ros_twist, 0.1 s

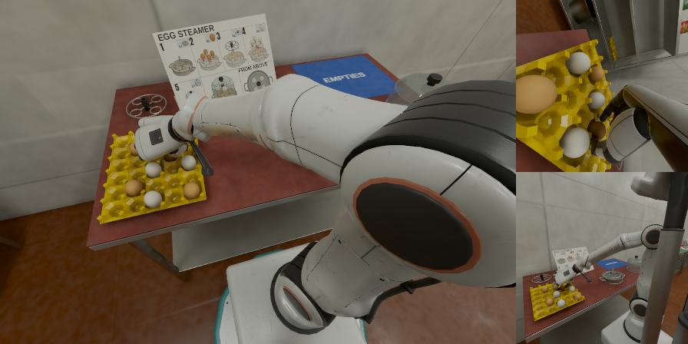R 533 286 52, 60 0 -80, 1 100 0, 28, tips 22 32 176, 21 101 178, 9 62 106, -14 57 94, -30 55 85. Base. Camera 12 137 566, 58 -16 -80, -27 -96 0

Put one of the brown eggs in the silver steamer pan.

twist: {linear: {x: 0.003, y: -0.003, z: -0.012}, angular: {x: 0.00, y: 0.00, z: 0.00}}
gripper: {position: 0.023}
thumb: {thumb_x: 0.001, thumb_y: 0.059, thumb_z: -0.010}
index: {index_x: 0.001, index_y: -0.051, index_z: -0.015}
middle: {middle_x: 0.001, middle_y: -0.001, middle_z: -0.032}
ring: {ring_x: 0.001, ring_y: 0.011, ring_z: -0.034}
little: {little_x: -0.009, little_y: 0.000, little_z: -0.020}
cmd_vel: {linear: {x: 0.000, y: 0.000}, angular: {z: 0.00}}
